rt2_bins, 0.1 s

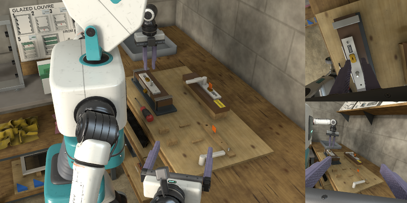R 266 -304 311, 42 90 -7, 91 -42 5, 128. L 321 456 155, 0 0 -100, 100 6 0, 27. Base. Camera 48 -974 933, 16 81 -56, 98 -19 0

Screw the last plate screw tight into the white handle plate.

0 128 128 128 128 128 128 0 134 114 129 128 128 142 196 128 128 128
